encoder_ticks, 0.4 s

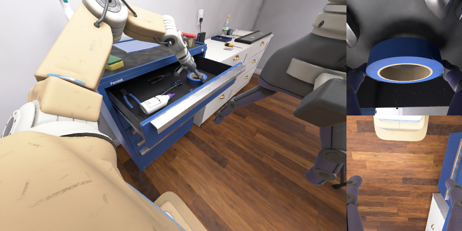R joints 164 -19 -106 72 -72 72 94, 281 39 181, 0 0 -100, 0 100 0, 126, tips 0 -74 146, 0 74 147. L joints -44 142 27 74 -25 21 37, 632 417 33, 59 -12 -80, 20 98 -1, 104, tips 0 61 147, 0 -60 147. Torso joints 297. Camera 107 61 348, 49 51 -71, 72 -70 0
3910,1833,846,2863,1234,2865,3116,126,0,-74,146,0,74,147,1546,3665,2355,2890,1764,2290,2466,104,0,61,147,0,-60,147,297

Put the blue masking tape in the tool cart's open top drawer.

3908,1833,846,2864,1234,2864,3117,126,0,-74,146,0,74,147,1530,3661,2355,2891,1775,2280,2464,90,0,37,147,0,-24,146,297
